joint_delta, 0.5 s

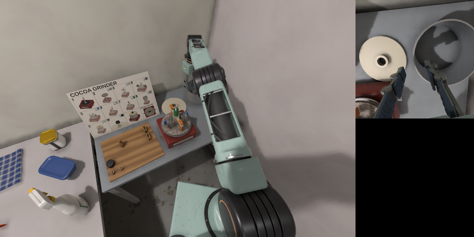R joints -20 76 -20 28 21 77 -35, 710 190 147, 0 1 -100, 71 -70 0, 46. Torso joints 334. Base. Camera -8 147 769, 58 10 -81, 17 -99 0

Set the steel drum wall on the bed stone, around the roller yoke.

R503529504487499484502485 B500500500
